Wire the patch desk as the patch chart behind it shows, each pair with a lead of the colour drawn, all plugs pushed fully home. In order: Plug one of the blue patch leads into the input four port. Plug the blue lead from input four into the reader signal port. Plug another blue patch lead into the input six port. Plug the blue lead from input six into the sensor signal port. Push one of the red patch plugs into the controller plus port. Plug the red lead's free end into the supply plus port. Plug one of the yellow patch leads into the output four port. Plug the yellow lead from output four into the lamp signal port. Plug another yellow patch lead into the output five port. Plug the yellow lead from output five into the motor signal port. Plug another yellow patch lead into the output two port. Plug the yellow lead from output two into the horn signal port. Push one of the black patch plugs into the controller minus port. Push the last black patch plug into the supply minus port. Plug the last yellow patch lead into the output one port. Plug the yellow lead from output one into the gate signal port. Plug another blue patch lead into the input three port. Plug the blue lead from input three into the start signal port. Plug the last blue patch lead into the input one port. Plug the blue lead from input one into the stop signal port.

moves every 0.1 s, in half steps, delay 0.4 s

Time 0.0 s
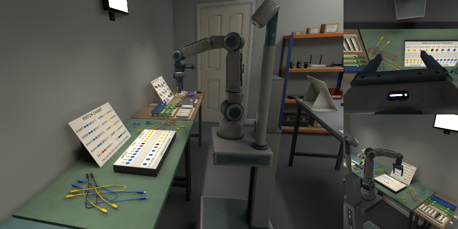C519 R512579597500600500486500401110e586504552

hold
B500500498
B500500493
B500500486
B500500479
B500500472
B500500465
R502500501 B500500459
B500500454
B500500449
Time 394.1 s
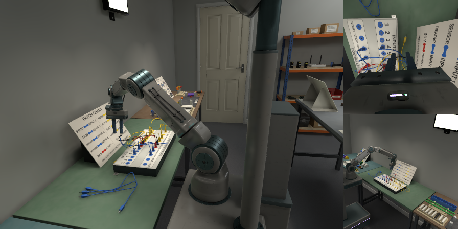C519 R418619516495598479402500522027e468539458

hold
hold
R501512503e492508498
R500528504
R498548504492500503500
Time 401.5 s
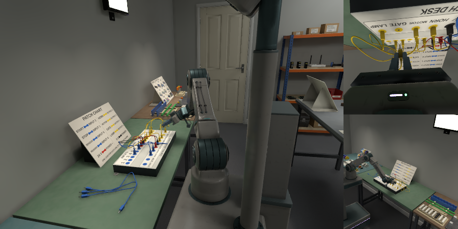C519 R480634575417553519478500403011e530546499

hold
R500500500
hold
hold
R497502501499500502500
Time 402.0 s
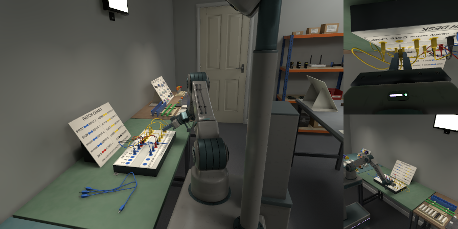C519 R480639575417553519478500403011e530548500

R497506501
R497510501
R500512500
R501512498
R501512498
R500512500
R500514500
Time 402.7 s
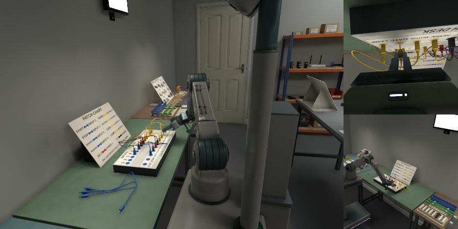C519 R480641575417552519478500403011e530549501

R500514500
R500514500
R500518500
R500520500
R500522500
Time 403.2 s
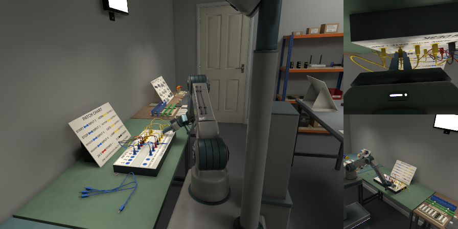C519 R480643575417552519478500403011e530551502

R500520500
R500522500
R499502502500500500500
R499502502499500497500
hold
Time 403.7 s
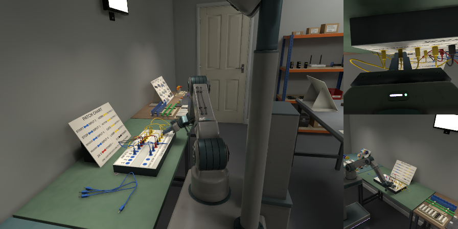C519 R480645575416550519478500403011e531552503

hold
hold
hold
R500504500499500497514
R498504499500500496510
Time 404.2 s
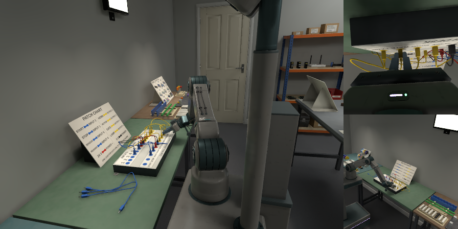C519 R480645575416551519478500402011e531552503

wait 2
R503498499
R503494499
R505488498
R511480497
R515470497
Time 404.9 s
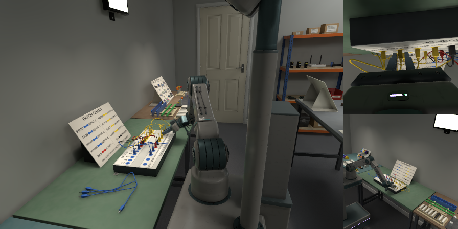C519 R479645575417552519478500402021e530552502

R521460495
R523454494500500500506
R515448497502500501500
R505446498504500502500
R492438489501502503500
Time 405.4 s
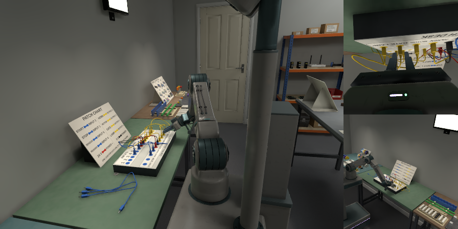C519 R482640575417553519478500402021e532547500

R482426475494504503500
R463436449478506504500
R448458427459508505500
R437480417444512504500
R436494412437514503500
